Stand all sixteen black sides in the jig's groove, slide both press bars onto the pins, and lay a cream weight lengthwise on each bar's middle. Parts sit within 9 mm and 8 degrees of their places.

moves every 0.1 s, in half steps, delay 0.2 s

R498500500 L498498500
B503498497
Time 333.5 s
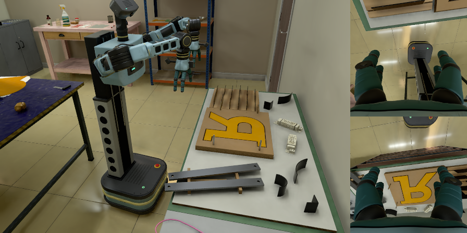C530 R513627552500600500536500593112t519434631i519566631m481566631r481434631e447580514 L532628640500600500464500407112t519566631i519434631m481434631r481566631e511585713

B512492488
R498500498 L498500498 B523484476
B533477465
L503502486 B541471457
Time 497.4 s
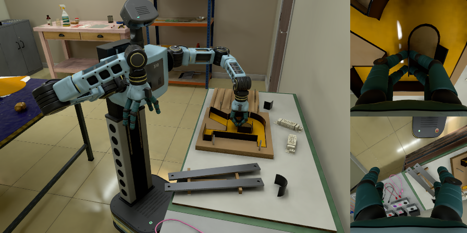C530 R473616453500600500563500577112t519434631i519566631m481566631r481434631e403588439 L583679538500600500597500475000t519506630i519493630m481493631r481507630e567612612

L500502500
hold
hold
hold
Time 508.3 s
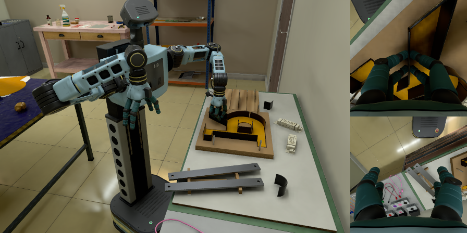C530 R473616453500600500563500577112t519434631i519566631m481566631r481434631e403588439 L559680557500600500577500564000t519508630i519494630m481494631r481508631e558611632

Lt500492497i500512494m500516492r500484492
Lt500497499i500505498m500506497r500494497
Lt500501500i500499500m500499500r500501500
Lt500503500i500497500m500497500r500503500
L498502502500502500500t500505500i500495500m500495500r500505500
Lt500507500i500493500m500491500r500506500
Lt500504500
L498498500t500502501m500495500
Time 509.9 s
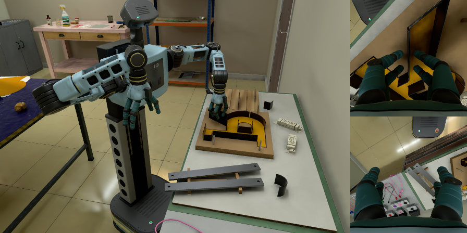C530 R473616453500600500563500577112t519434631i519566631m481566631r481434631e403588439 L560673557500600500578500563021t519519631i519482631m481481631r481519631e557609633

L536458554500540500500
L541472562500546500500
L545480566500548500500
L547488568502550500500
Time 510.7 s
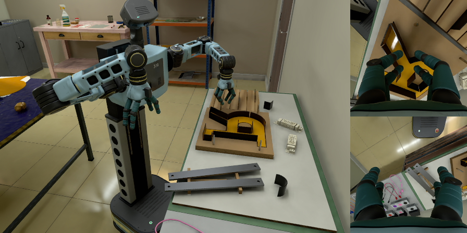C530 R473616453500600500563500577112t519434631i519566631m481566631r481434631e403588439 L572663574500600500597500523021t519519631i519481631m481481631r481519631e544602647

L545498566500550500500
L539500560502544500500
L534502552502540498500
L526504541502530498500
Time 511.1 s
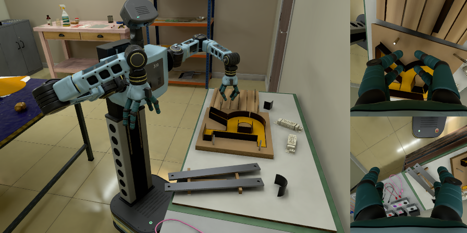C530 R473616453500600500563500577112t519434631i519566631m481566631r481434631e403588439 L579662585499600499600501495021t519519631i519481631m481481631r481519631e539602650

L519504529500522498500
L511504519500514498500
L506504510
L502504506500504500500
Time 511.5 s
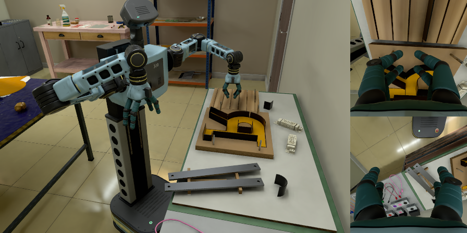C530 R473616453500600500563500577112t519434631i519566631m481566631r481434631e403588439 L584663591500600500598500478021t519519631i519481631m481481631r481519631e537601652

hold
hold
hold
hold
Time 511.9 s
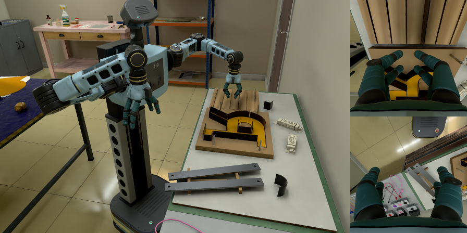C530 R473616453500600500563500577112t519434631i519566631m481566631r481434631e403588439 L585664592500600500597500475021t519519631i519481631m481481631r481519631e537601652

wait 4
L502500506
L507500514
L517504527
L526508541
L539512560
L551516574
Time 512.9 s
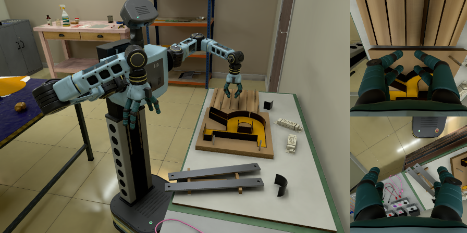C530 R473616453500600500563500577112t519434631i519566631m481566631r481434631e403588439 L586664595500600500597500475021t519519631i519481631m481481631r481519631e536601652

L558522585
L560530589
L553542578
L541550562
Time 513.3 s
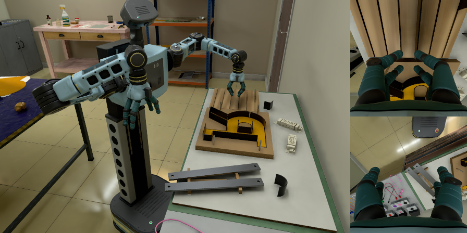C530 R473616453500600500563500577112t519434631i519566631m481566631r481434631e403588439 L595667606499600500597501475021t519519631i519481631m481481631r481519631e535600653

L524552537
L511550519t500495500i500505500m500506500r500495500
L502540506
L498528502t500495500i500505500m500506500r500495500
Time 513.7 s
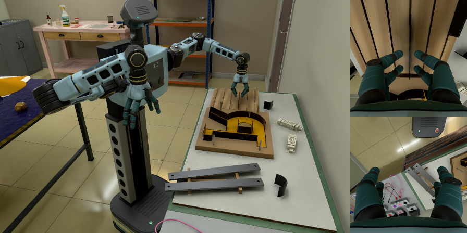C530 R473616453500600500563500577112t519434631i519566631m481566631r481434631e403588439 L601675616499600500597501475021t519519631i519481631m481481631r481519631e537601652

L496516500t500495500i500505500m500506500r500495500
Lt500495500i500505500m500506500r500495500
Lt500495500i500505500m500506500r500495500
Lt500495500i500505500m500506500r500495500
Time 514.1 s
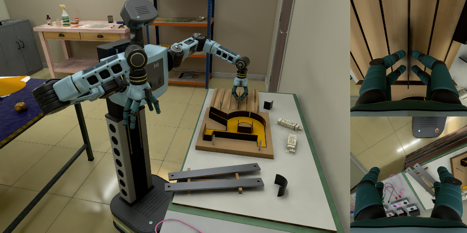C530 R473616453500600500563500577112t519434631i519566631m481566631r481434631e403588439 L602680616500600500597500475009t519512631i519487631m481488631r481513631e538601651

Lt500495500i500505500m500505500r500495500
Lt500500499i500505500m500501499r500495500
Lt500496498i500504498m500506497r500496498
Lt500492495i500511494m500514493r500489494
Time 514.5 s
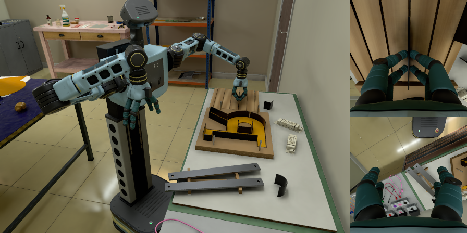C530 R473616453500600500563500577112t519434631i519566631m481566631r481434631e403588439 L601680616500600500597500475000t519508632i519492632m481492632r481509631e538601651

Lt500487494i500517490m500520489r500483490
Lt500487494i500518490m500521489r500482490
L498494500e500510502
L498484500e496504502
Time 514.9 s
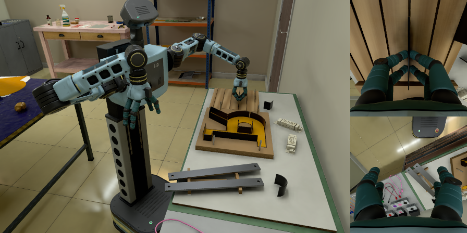C530 R473616453500600500563500577112t519434631i519566631m481566631r481434631e403588439 L601680616500600500597500475000t519507630i519493630m481494631r481507631e538601651

L498470500e494502504
L498456500e494498504
L498440500e488498507
L498420500
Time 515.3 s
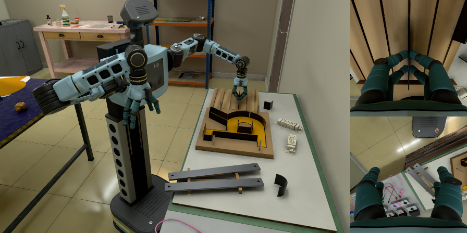C530 R473616453500600500563500577112t519434631i519566631m481566631r481434631e403588439 L601678616500600500597500475000t519507630i519493630m481494631r481507630e537601652

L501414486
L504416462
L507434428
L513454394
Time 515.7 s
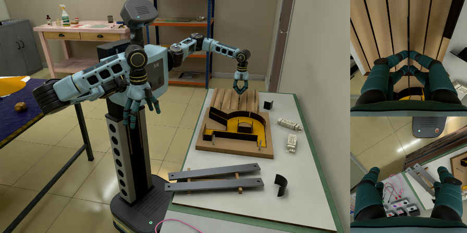C530 R473616453500600500563500577112t519434631i519566631m481566631r481434631e403588439 L602666615500600500597500476000t519507630i519493631m481494631r481507631e536601652

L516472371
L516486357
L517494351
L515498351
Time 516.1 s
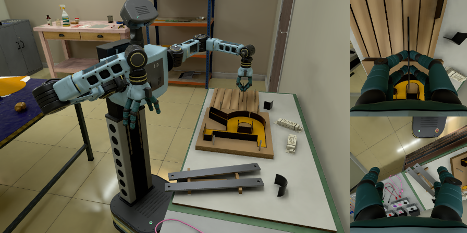C530 R473616453500600500563500577112t519434631i519566631m481566631r481434631e403588439 L604658599500600500597500475000t519504629i519496629m481497630r481505630e546603645

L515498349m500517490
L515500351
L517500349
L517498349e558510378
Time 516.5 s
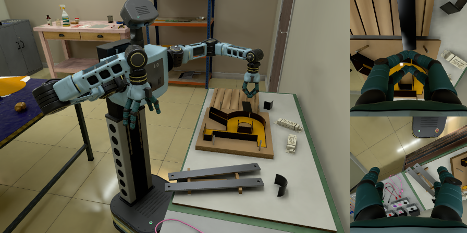C530 R473616453500600500563500577112t519434631i519566631m481566631r481434631e403588439 L607658574499600501597501475000t519505630i519494630m481496630r481507630e559607630

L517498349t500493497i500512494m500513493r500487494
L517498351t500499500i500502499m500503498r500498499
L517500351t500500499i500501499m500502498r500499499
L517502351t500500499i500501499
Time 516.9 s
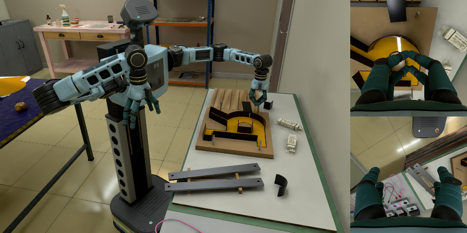C530 R473616453500600500563500577112t519434631i519566631m481566631r481434631e403588439 L611658550499600500597501475000t519505630i519494630m481496631r481507630e568609609

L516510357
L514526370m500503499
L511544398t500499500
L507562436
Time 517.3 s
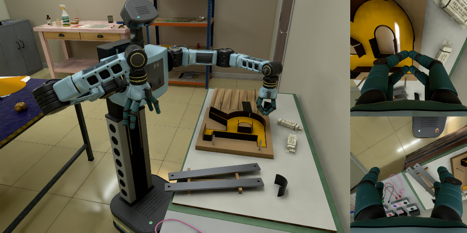C530 R473616453500600500563500577112t519434631i519566631m481566631r481434631e403588439 L614659525499600501597501475000t519507630i519493630m481495630r481508630e570609585

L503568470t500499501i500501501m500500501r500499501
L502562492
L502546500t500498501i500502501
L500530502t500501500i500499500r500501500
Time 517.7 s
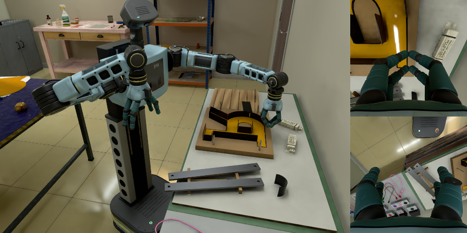C530 R473616453500600500563500577112t519434631i519566631m481566631r481434631e403588439 L615669514499600501597501475000t519507631i519493631m481494631r481508631e567612574

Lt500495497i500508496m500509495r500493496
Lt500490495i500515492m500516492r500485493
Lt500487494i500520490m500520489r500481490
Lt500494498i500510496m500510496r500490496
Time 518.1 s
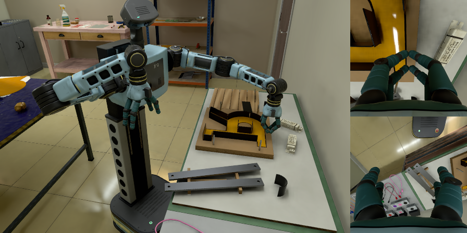C530 R473616453500600500563500577112t519434631i519566631m481566631r481434631e403588439 L615674514500600500597500475000t519506630i519493631m481495631r481507630e567614574

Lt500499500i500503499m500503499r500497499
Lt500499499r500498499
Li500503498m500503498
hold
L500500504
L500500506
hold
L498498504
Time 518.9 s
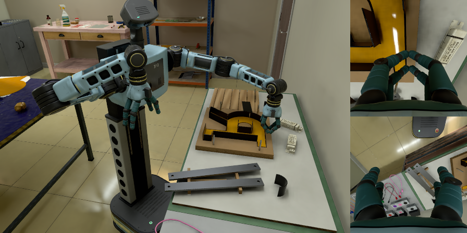C530 R473616453500600500563500577112t519434631i519566631m481566631r481434631e403588439 L615674514500600500597500475000t519506630i519493630m481495631r481508630e567614574

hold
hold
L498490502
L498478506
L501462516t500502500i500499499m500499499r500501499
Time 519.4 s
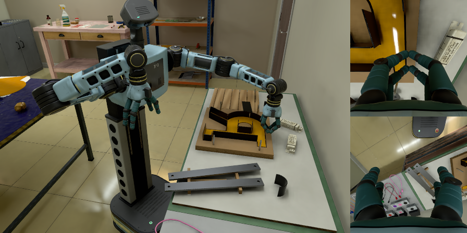C530 R473616453500600500563500577112t519434631i519566631m481566631r481434631e403588439 L615674515500600500597500475000t519506630i519493630m481495631r481508630e567614574

L505448532t500509500i500491500m500490500r500508500
L513446563t500514501i500487501m500485501r500513501
L520454593i500488501
L525468619
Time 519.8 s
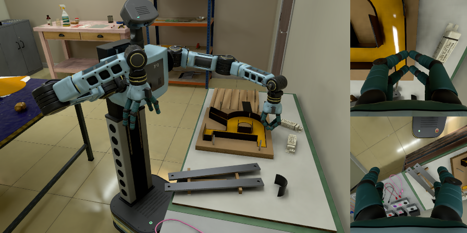C530 R473616453500600500563500577112t519434631i519566631m481566631r481434631e403588439 L616668517500600500597500475006t519511630i519489630m481490630r481511630e569611579

L528482635t500502500i500497500m500497500r500502500
L530490643
L531496648t500499500
L531498648
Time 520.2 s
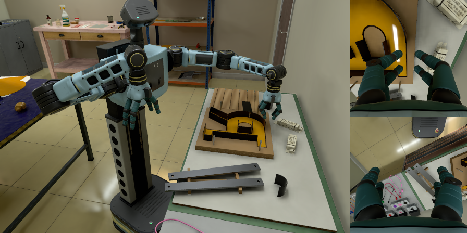C530 R473616453500600500563500577112t519434631i519566631m481566631r481434631e403588439 L620663536500600500597500475024t519520631i519480631m481480631r481520631e570610597

L530500645i500501500
L530498645m500501500r500499500
L532498646
L532498646
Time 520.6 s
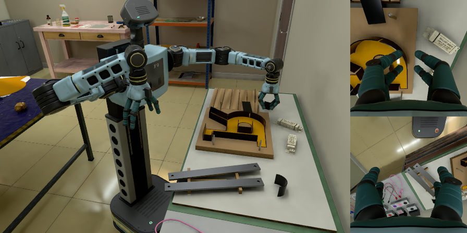C530 R473616453500600500563500577112t519434631i519566631m481566631r481434631e403588439 L625663559500600500597500475023t519519631i519480631m481480631r481520631e567610612

L532498646
L530498643
L528498639
L524498625
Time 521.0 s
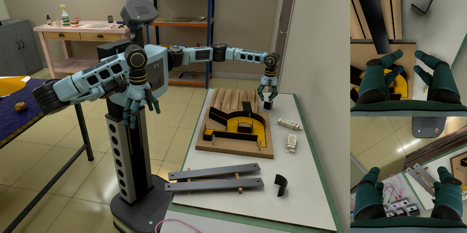C530 R473616453500600500563500577112t519434631i519566631m481566631r481434631e403588439 L631663583500600500597500475022t519519631i519481631m481481631r481519631e564609622

L521500607
L516502581
L511504559
L506504534
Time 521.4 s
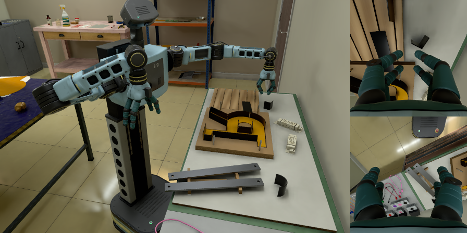C530 R473616453500600500563500577112t519434631i519566631m481566631r481434631e403588439 L635663603499600499597500475022t519519631i519481631m481481631r481519631e562608625

L501504518
L500502508
hold
hold
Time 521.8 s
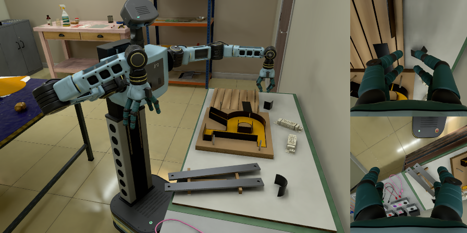C530 R473616453500600500563500577112t519434631i519566631m481566631r481434631e403588439 L637664609500600500597500475022t519519631i519481631m481481631r481519631e562608626

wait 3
L496498498
hold
L496498498
hold
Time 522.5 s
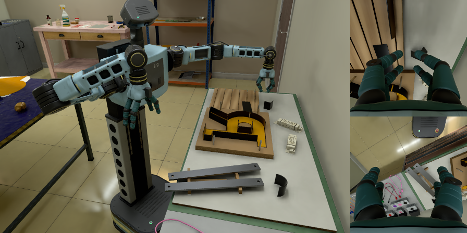C530 R473616453500600500563500577112t519434631i519566631m481566631r481434631e403588439 L637664609500600500597500475022t519519631i519481631m481481631r481519631e562608626

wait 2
L496500508
L493502518
L488506538
L485510557
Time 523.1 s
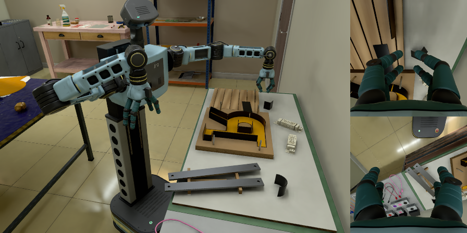C530 R473616453500600500563500577112t519434631i519566631m481566631r481434631e403588439 L636664610500600500597500475022t519519631i519481631m481481631r481519631e562608626

L480518581
L476528597
L476540597
L478550585
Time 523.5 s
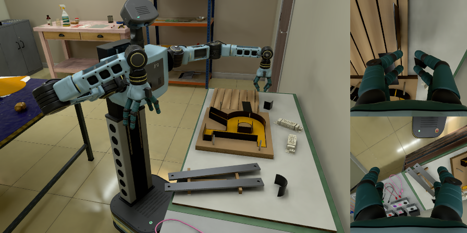C530 R473616453500600500563500577112t519434631i519566631m481566631r481434631e403588439 L634667621500600500597500475022t519519631i519481631m481481631r481519631e558608632

L485554557
L491554532t500494500i500505500m500505500r500495500
L495544512
L496532502t500494500m500505500r500495500
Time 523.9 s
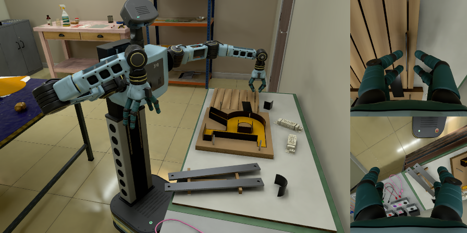C530 R473615453500600500563500577112t519434631i519566631m481566631r481434631e403588439 L631676632499600500597500475020t519518631i519482631m481482631r481518631e556609635

L496518500t500494500i500505500m500505500r500495500
Lt500494500i500505500m500505500r500495500
Lt500494500m500505500r500495500
Lt500494500i500505500m500505500r500495500
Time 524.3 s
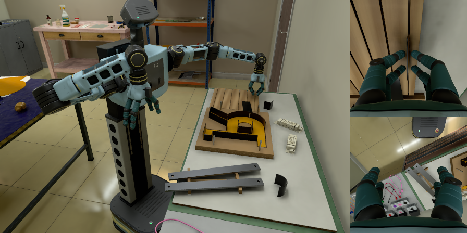C530 R473616453500600500563500577112t519434631i519566631m481566631r481434631e403588439 L631680632500600500597500475006t519510631i519488631m481488631r481512631e556610634

L498498500i500505500m500505500r500495500
Lt500499500i500505500m500501500r500495500
Lt500495498i500505498m500506498r500496498
Lt500490495i500511494m500513493r500489494
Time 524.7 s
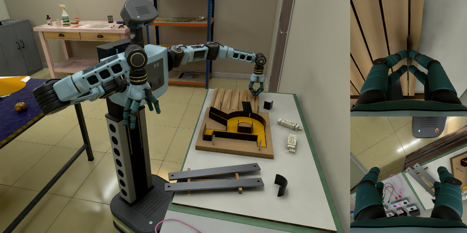C530 R473616453500600500563500577112t519434631i519566631m481566631r481434631e403588439 L631680632500600500597500475000t519507632i519491632m481491632r481507632e556610634

Lt500486492i500518490m500520489r500483490
hold
Li500518490
hold
hold
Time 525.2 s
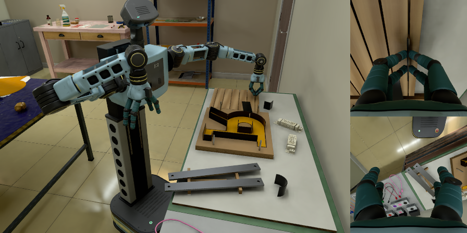C530 R473616453500600500563500577112t519434631i519566631m481566631r481434631e403588439 L631680632500600500597500475000t519505631i519492631m481492631r481506630e556610634

L498490500
L498480500
L498464500
L496450500
L498432500
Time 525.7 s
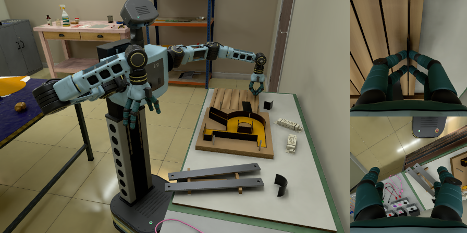C530 R473616453500600500563500577112t519434631i519566631m481566631r481434631e403588439 L631679632500600500597500475000t519505631i519492631m481492631r481506630e556610635

L494418496500502500500
L485416483500508500500
L471422467500516500500
L451440442500526500500
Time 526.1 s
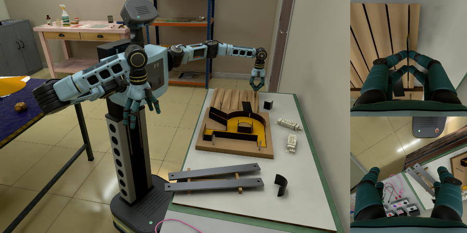C530 R473616453500600500563500577112t519434631i519566631m481566631r481434631e403588439 L631668632500600500597500475000t519505631i519492631m481493631r481506630e554607637

L434458419500536500500
L420476402500544500500
L413488396500548502500
L411494392498550502500
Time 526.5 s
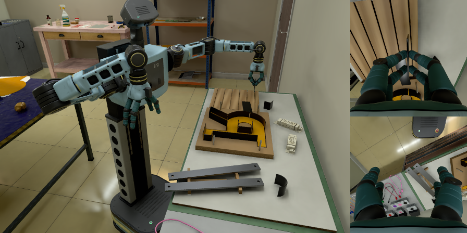C530 R473616453500600500563500577112t519434631i519566631m481566631r481434631e403588439 L624659622501600501592500461000t519505631i519492631m481493631r481506630e549604643

L411498392498552502500
L411500390498552502500e492502510
L411500390498552502500e502506500
L411500390500550502500
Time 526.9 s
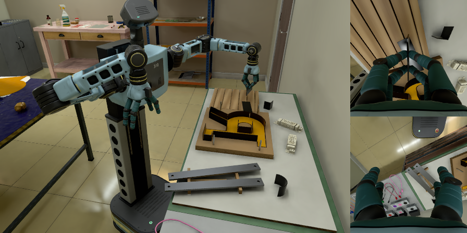C530 R473616453500600500563500577112t519434631i519566631m481566631r481434631e403588439 L611658605501600501578500437000t519505631i519492631m481493631r481506630e545602646

L411500392500550502500
L411502392500550502500
L411500390498550504500
L411500390498550504500
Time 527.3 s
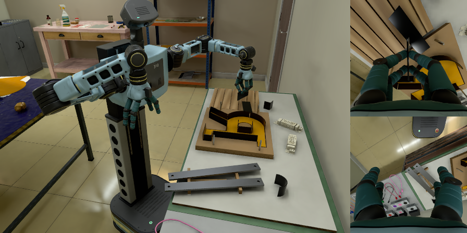C530 R473616453500600500563500577112t519434631i519566631m481566631r481434631e403589439 L597658587501600501557500418000t519505631i519492631m481493631r481506630e547603645

L411500390498552502500
L411500392498552502500e548514448
L411500392498552502500e553512438
L413500392498550502500
